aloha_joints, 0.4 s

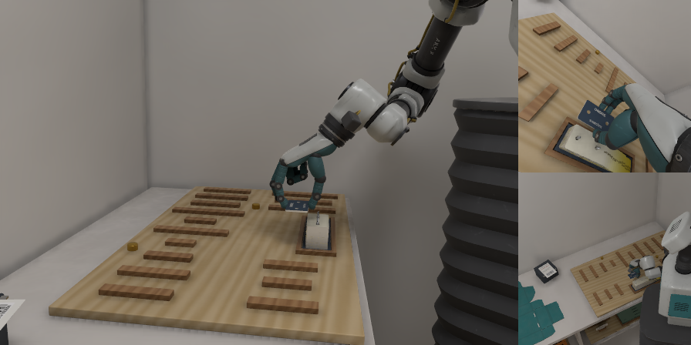R joints -43 34 133 -13 -76 80, 226 -386 104, 1 -1 -100, 62 -78 2, 37, tips 15 20 124, 24 72 125, 6 72 125, -10 42 56, -22 42 51. Torso joints 443. Base. Camera 907 210 341, -68 -71 -20, -72 69 2
[-0.749, 0.597, 2.318, -0.232, -1.334, 1.405, 0.38, 0.015, 0.020, 0.124, 0.024, 0.072, 0.125, 0.006, 0.072, 0.125, -0.010, 0.042, 0.056, -0.022, 0.042, 0.051, 0.443, 0.000, 0.000, 0.000]

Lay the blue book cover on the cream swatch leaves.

[-0.802, 0.454, 2.345, -0.335, -1.294, 1.332, 0.22, 0.016, 0.043, 0.119, 0.023, 0.061, 0.123, 0.006, 0.061, 0.122, -0.010, 0.042, 0.056, -0.021, 0.041, 0.051, 0.443, 0.000, 0.000, 0.000]
